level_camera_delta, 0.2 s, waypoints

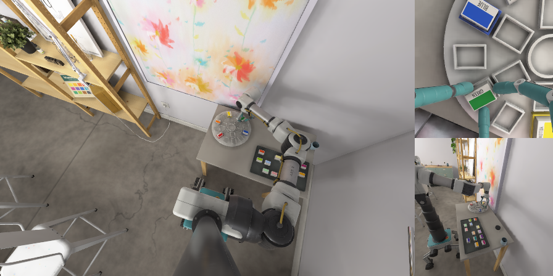R 251 1094 570, 1 100 0, -91 1 41, 31, tips 0 -23 199, 18 10 198, -19 11 199. Base. Camera 1128, 0 93 36, 100 0 0

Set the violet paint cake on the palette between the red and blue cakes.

R504483496500498500499t500500500i500500500m501500501 B500500500
